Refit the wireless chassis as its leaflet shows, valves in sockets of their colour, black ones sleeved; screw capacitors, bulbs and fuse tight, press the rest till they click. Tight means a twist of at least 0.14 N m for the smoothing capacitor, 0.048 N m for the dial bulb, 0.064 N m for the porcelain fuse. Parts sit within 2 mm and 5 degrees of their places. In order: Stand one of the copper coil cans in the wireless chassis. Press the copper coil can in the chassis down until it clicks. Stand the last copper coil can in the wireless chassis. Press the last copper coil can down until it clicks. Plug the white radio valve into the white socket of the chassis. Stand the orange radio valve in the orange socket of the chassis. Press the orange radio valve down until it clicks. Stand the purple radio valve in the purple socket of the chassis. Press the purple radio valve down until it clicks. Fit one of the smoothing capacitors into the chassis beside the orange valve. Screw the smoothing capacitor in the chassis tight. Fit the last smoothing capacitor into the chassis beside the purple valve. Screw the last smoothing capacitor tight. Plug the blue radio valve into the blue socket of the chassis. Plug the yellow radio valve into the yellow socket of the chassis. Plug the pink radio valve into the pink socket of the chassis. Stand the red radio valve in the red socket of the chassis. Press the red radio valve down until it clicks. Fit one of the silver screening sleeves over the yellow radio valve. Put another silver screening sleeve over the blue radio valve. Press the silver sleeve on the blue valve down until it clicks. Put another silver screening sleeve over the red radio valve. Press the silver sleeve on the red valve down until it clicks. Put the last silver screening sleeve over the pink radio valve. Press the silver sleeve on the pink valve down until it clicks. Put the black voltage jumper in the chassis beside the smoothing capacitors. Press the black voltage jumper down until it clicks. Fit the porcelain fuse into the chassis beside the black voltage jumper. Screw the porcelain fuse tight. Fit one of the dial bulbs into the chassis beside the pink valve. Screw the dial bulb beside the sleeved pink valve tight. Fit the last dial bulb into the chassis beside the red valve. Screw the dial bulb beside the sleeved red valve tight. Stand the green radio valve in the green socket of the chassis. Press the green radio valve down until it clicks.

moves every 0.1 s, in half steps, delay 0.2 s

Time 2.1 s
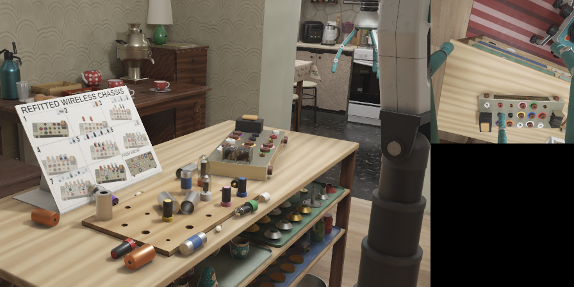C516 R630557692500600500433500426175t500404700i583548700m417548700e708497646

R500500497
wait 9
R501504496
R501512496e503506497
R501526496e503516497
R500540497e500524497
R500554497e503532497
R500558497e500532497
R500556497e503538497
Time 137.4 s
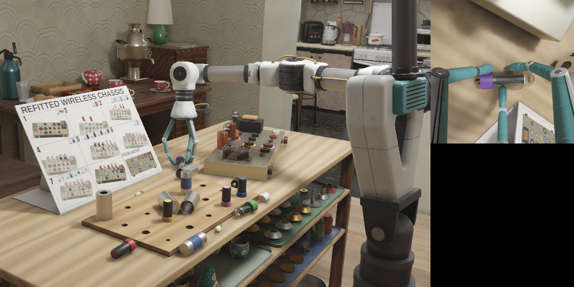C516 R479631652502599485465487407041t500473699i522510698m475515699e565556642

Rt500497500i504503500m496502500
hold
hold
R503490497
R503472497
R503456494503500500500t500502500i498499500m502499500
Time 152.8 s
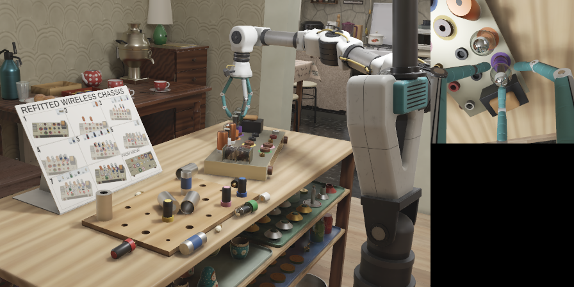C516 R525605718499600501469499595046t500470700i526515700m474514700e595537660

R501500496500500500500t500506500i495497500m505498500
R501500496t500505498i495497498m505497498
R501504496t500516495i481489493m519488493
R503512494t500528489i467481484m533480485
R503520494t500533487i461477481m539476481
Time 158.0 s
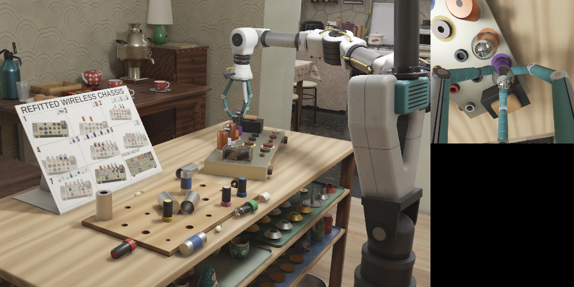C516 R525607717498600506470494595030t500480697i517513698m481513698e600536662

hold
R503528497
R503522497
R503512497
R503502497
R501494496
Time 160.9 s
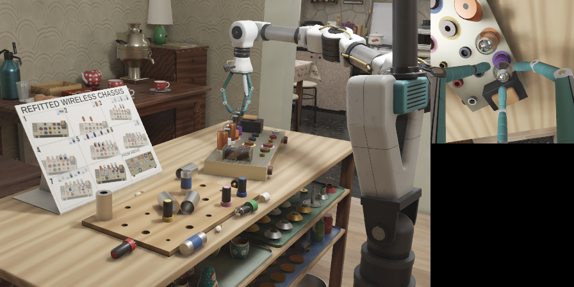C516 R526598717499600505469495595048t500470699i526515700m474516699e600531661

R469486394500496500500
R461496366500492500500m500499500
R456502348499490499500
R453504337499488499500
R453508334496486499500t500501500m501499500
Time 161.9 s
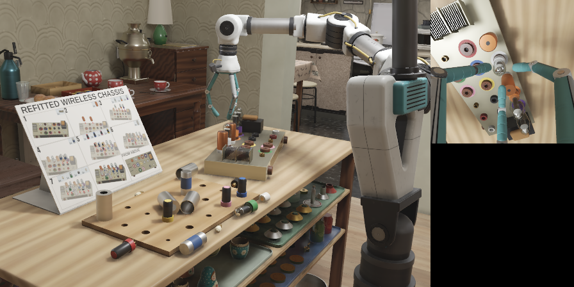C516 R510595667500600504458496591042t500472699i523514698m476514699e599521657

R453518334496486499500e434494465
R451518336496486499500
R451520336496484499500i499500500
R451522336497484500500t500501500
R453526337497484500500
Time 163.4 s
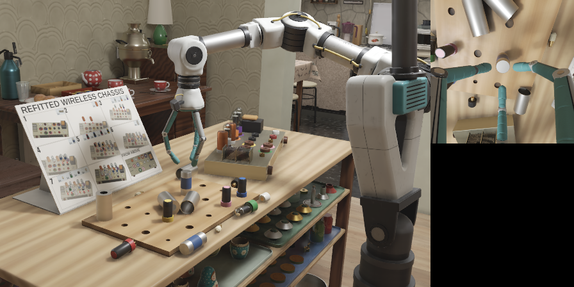C516 R485608585500600500438500579043t500472699i524514700m476514699e561523630

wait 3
R500502500
R499504501
hold
R500502500
hold
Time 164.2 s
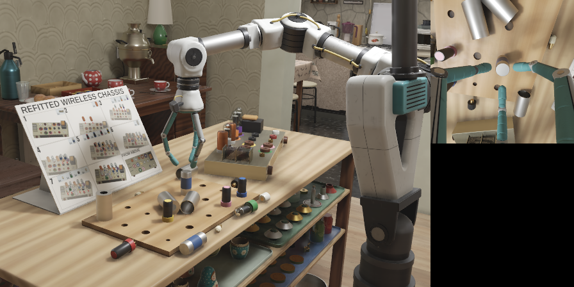C516 R485609585500600500438500579043t500472699i524514700m476514699e561523631

hold
R500516497
R500530497
R500540497
R500542497
R500538497
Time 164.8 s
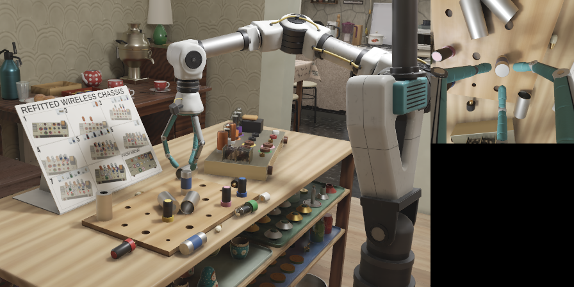C516 R485612586500600500438500579043t500472699i524514700m476514699e560525631

R501530496t500502500i497498500m502499500
R500520497t500504500i496497500m504497500
Rt500504500i496497500m504497500
Rt500504500i495497500m504497500
R500502497t500504500m504498500
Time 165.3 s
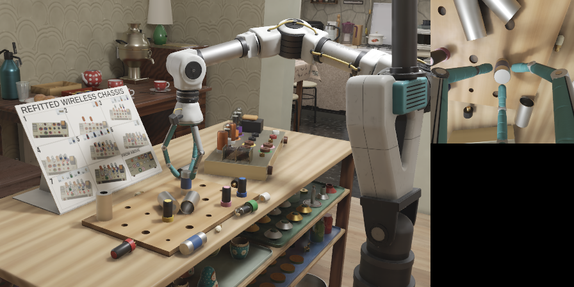C516 R485617586500600500438500579035t500476699i520511700m479512699e559528631

Rt500504500m504498500
Rt500507498i490494497m510495497
Rt500514495i480489492m519489493
R500500497t500515495i479488491m519489492
R500490497t500513496i482489493m517490494
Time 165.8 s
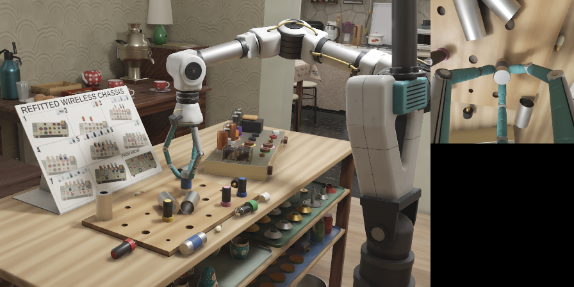C516 R485617586500600500438500579025t500481699i516509699m484509699e559528631

R500478497t500512496
R501472499m517491493
R503472500
R504474504t500513496i481488492m519490493
R506472511t500517495i477486490m522488491
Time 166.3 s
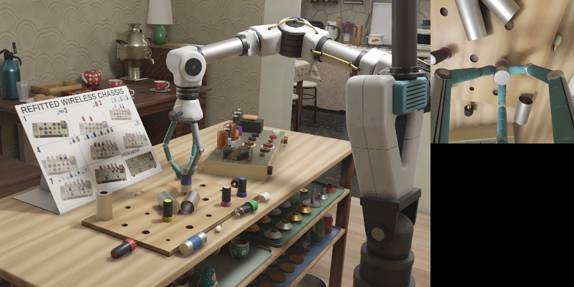C516 R485614586500600500438500579024t500481698i516509699m484509699e560526631

R517456534t500519494i475485489m524486490
R530440562e547464537
R545424591500498500500t500518494m524487490e571458553
R554418610500496500500e584456559
R561420624501494499500
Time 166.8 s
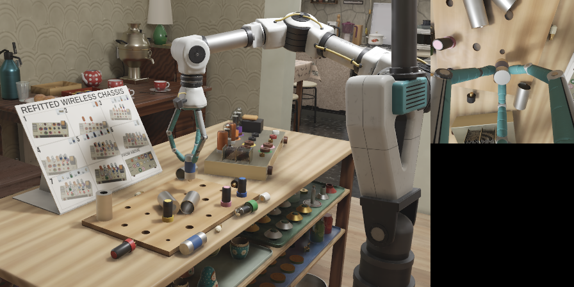C516 R489604594500600500438500579024t500481698i516509699m484509699e567521636

R565426631500492497500
R566436637500492497500
R569444639501492499500
R570458643501492499500e593492549
R572468645501492499500
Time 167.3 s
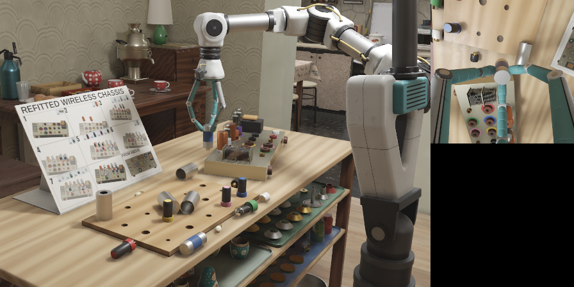C516 R501589621500600500434500575024t500481698i516509699m484509699e586516649

R572482648501492499500
R570492646500492500500
R572502648e580522537
R572512648501494499500e574524531
R572522648501492499500e565524526
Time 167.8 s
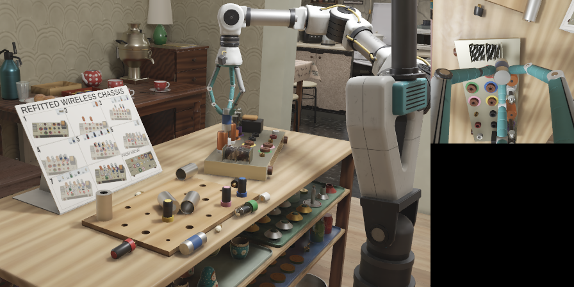C516 R516585651500600499430500572024t500481698i516509699m484509699e605518659

R570532646501492499500t500517494i476484489e562528523
R569538645501492499500e554532521
R569542639e542534519
R562546625503496500500e535532515
R554546607503496500500t500518494i474483488
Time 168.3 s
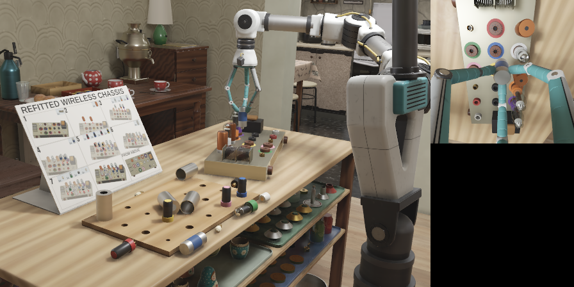C516 R530591682500600499427501568024t500481698i516509699m485509699e617524664

R540540581m525486489
R529534558
R516524530
hold
hold
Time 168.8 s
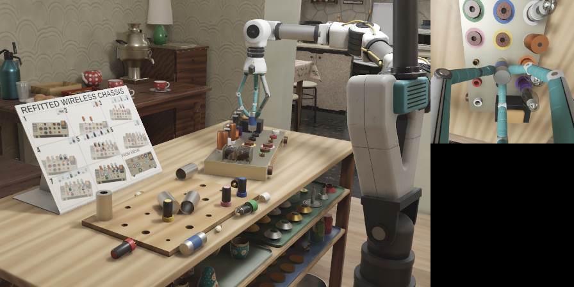C516 R538599699500600500426500567024t500481698i516509699m485509698e621529666

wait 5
R501498496
hold
hold
R501506496500500503500
R500514494502500504500
R501520496
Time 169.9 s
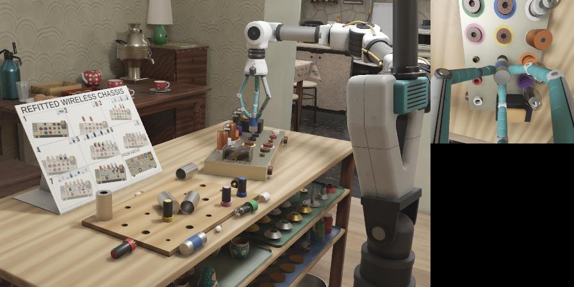C516 R538600699500600500426500567024t500481698i516509699m485509698e622529666

R501522496
R500520497
R501518496500508500500m524486490
R500512497499544501500
R501508496499588501500
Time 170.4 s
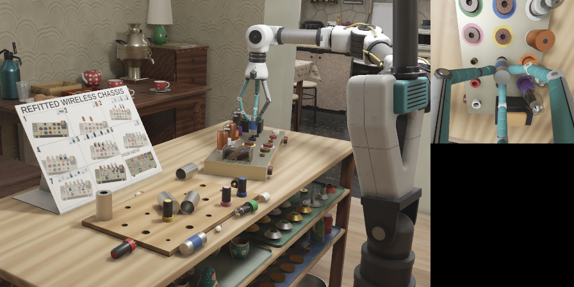C516 R538604699499600501426498567024t500481698i516509699m485509698e623531666

R500504497499622501500e497492497
R500500494499638501500
R500498494499644501500
R500498494497644503500
R500498494497644503500e496490499
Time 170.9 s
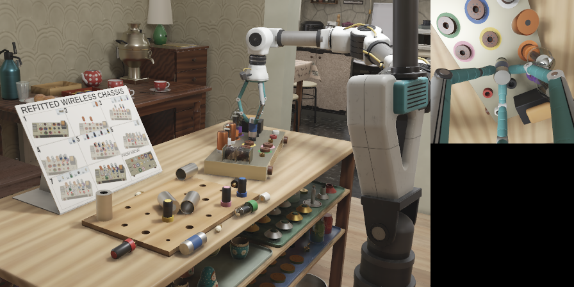C516 R538605699498600501483499599024t500481698i516509699m485509699e623530666

R500498494497644503500
R498498496499646501500t500517495i474484488m523485490
R498498496499646501500
R498498496497646503500
R498498496497646503500
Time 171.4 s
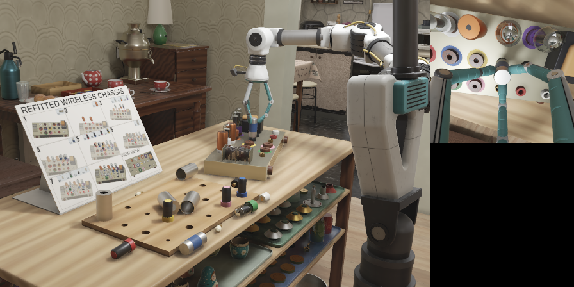C516 R538605699498600501574500567024t500481698i516509699m485509698e623528666

R498498496497644503500
R498498496499644501500t500516495i475485489m521485491
R498498496499644501500
R500498497499646501500e492478491
R500498497497646503500e497490497
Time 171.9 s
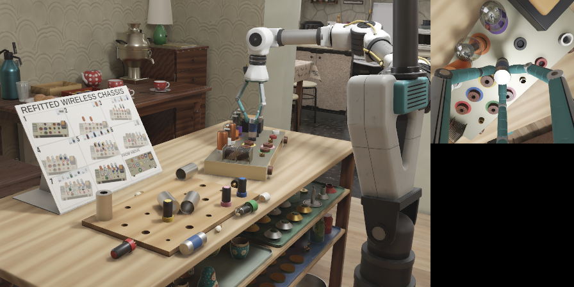C516 R538605699498600501596502473024t500481698i516509699m485509698e623528665

R500498497497646503500i476486489m520487491
R500500497497646503500
R500498497499646501500
R500498497499644501500
R500498497499644501500i475486490m521486491e499504501
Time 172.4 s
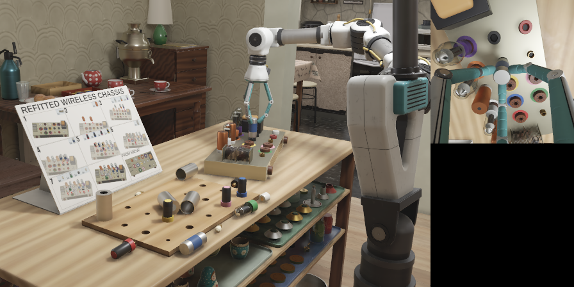C516 R538605699498600501528501404024t500481698i516509699m485509698e623526665

R500498497497644503500
R501500496497646503500
R501500496497646503500
R501498496497646500500
R501498496497646500500
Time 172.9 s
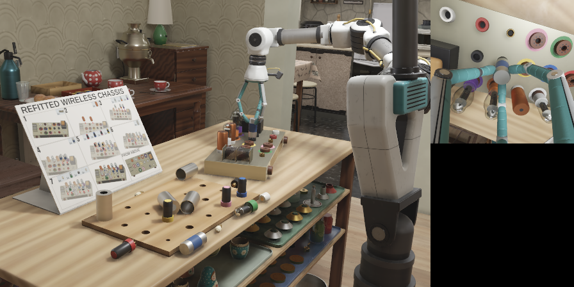C516 R538605699498600501434500425024t500481698i516509699m484508699e623525665

R501500496497638500500i477486490m522487491e494486495
R501500496499600501500
R501498496
R501500496500522500500t500515495i479485490m521488491
hold
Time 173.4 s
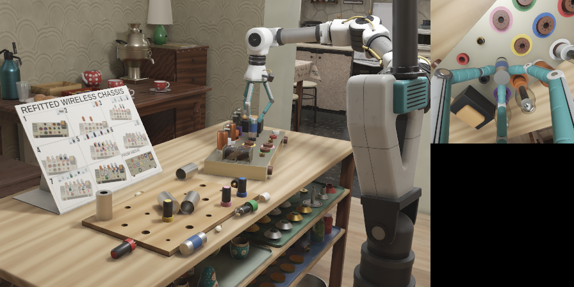C516 R538605699498600501400498505024t500481698i515509699m484508699e622523664

R501498496500502500500
Rt500516495i478486490m522487491
Rt500508498i488493496m511493496
Rt500499500i499500500m500499500
Ri501500500m499500500
R501500496t500498500i501500500m499501500
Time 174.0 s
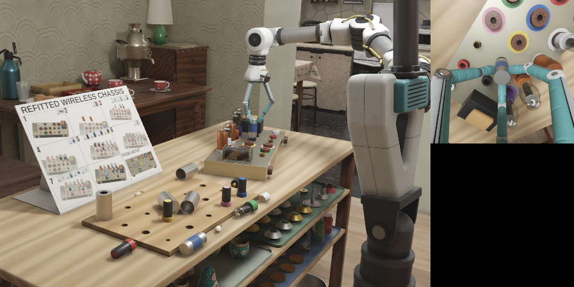C516 R538605699498600501401498511027t500480699i516510699m483509699e622523664

Rt500498500i502501500m499501500
Rt500497500i502501500m499501500
Rt500498500i503501500m498501500
Rt500500499
Rt500500501i503501500m498502500
Rt500499501i502502500m498502500
R501500496504476501500t500498501i502502500
R501500496507434504500t500498500
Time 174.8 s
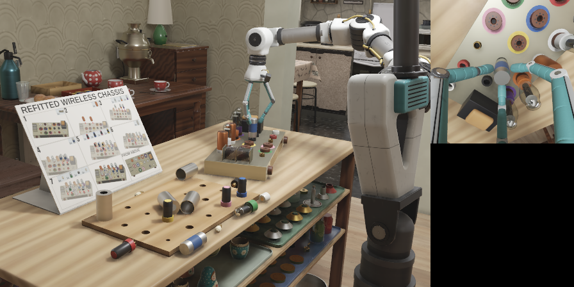C516 R538605699498600501401498510036t500476699i521512699m479512700e622523664

R503500497510394504500
R503500497509370502500
R503500497508360500500
R501500496507356495500e503510503
R501500496508356494500
